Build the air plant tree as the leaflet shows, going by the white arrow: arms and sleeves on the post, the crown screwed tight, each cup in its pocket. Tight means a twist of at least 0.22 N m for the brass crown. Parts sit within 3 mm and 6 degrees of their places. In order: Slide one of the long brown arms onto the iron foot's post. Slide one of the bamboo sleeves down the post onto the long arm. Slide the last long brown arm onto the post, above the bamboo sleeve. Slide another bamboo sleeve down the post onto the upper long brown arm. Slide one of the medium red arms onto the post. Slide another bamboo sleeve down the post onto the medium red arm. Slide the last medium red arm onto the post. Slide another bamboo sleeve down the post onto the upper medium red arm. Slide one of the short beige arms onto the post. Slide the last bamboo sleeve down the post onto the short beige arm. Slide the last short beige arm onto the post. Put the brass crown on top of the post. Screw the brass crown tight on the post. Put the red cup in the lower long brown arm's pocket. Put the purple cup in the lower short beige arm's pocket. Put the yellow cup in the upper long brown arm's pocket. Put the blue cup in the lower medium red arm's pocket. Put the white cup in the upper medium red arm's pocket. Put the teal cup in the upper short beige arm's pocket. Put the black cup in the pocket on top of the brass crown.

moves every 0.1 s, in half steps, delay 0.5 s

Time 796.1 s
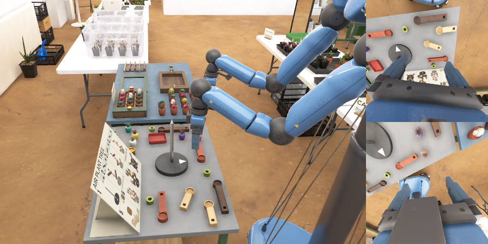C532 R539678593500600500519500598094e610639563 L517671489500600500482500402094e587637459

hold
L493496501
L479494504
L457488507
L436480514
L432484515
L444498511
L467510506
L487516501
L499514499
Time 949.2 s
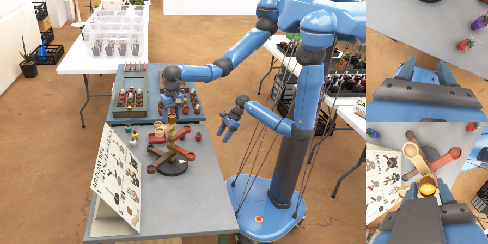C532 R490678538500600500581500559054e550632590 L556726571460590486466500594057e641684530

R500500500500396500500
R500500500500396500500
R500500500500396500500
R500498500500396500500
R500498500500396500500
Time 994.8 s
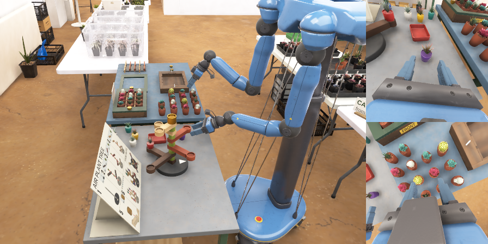C532 R514699681450586509517500598056e607685647 L517730595415550517519500598057e630685539

L469530505
L457538507
L456536509
L460528507
R500500500 L470518506
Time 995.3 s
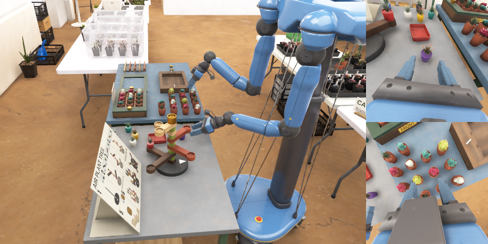C532 R514700681451586509518500598056e608685646 L515732595415550517519500598057e628685540

L481510504
L493504501
hold
hold
L500500500500500500475
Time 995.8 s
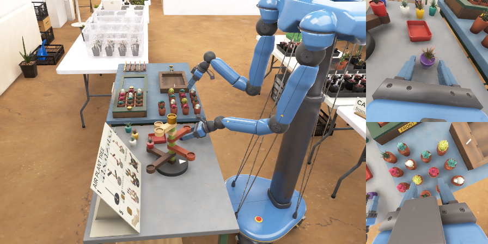C532 R514700681451586509518500598056e608685646 L504740597415550516519500598057e617684547

hold
hold
hold
hold
hold
hold
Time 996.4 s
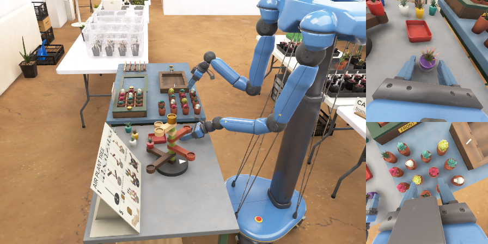C532 R514700681451586509518500598056e608685646 L503741597415550516519500598055e616683547

L500498500500500500492
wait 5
L500488500
L500472500
L500448497500498500500
L496426493500496500500
L484412480499490499500
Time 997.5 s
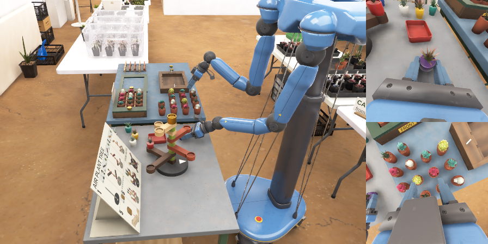C532 R514700681451586509518500598056e608685646 L503741597415550516519500598038e616683547

L469402464499482496500
L459400451500476494500
L454406442500474494500
L451408436499474496500
L451408433499476496500
